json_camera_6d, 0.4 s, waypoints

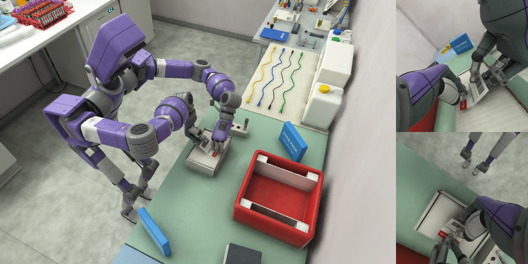R 26 44 1158, 75 65 16, -48 35 81, 7, tips 15 34 124, 23 55 125, 6 56 124, -10 43 56. L 80 70 1155, -5 75 66, 35 -61 71, 0, tips 15 -45 122, 23 -51 126, 4 -50 124, -12 -51 122. Base. Camera 993, 0 -65 -76
{"right": {"position": [0.026, 0.044, 1.158], "rotation": [-0.465, 0.676, -0.572, -0.477, 0.352, 0.805], "gripper": 0.007, "thumb": [0.015, 0.034, 0.124], "index": [0.023, 0.055, 0.125], "middle": [0.006, 0.056, 0.124], "ring": [-0.010, 0.043, 0.056]}, "left": {"position": [0.080, 0.070, 1.155], "rotation": [-0.936, -0.267, 0.230, 0.349, -0.610, 0.712], "gripper": 0.000, "thumb": [0.015, -0.045, 0.122], "index": [0.023, -0.051, 0.126], "middle": [0.004, -0.050, 0.124], "ring": [-0.012, -0.051, 0.122]}, "base": [0.000, 0.000, 0.000]}

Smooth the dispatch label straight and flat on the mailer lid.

{"right": {"position": [0.026, 0.044, 1.158], "rotation": [-0.465, 0.676, -0.571, -0.478, 0.351, 0.805], "gripper": 0.023, "thumb": [0.015, 0.028, 0.124], "index": [0.023, 0.065, 0.125], "middle": [0.007, 0.067, 0.125], "ring": [-0.010, 0.041, 0.065]}, "left": {"position": [0.079, 0.074, 1.159], "rotation": [-0.936, -0.270, 0.228, 0.349, -0.612, 0.710], "gripper": 0.000, "thumb": [0.016, -0.058, 0.117], "index": [0.020, -0.040, 0.121], "middle": [0.005, -0.047, 0.123], "ring": [-0.012, -0.051, 0.122]}, "base": [0.000, 0.000, 0.000]}
